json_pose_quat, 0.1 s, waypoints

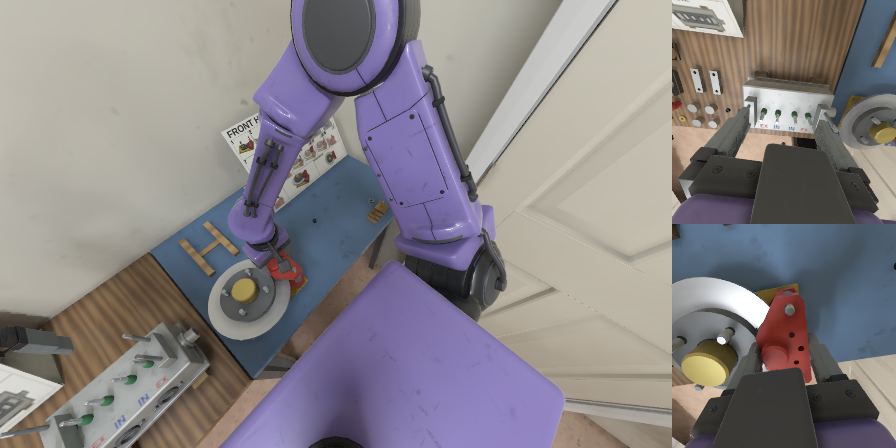R 389 -118 101, 0 0 -100, 7 -100 0, 64. L 448 286 244, 0 0 -100, 0 -100 0, 94. Base. Head -46 56. Camera 100 -51 660, 39 -40 -83, -72 -70 0
{"right": {"position": [0.389, -0.118, 0.101], "rotation": [0.001, -0.999, -0.033, -0.001], "gripper": 0.064}, "left": {"position": [0.448, 0.286, 0.244], "rotation": [0.000, 1.000, -0.001, 0.000], "gripper": 0.094}, "base": [0.000, 0.000, 0.000], "head": [-0.800, 0.982]}

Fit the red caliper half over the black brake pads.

{"right": {"position": [0.388, -0.119, 0.101], "rotation": [0.000, -0.999, -0.035, -0.003], "gripper": 0.073}, "head": [-0.798, 0.981]}
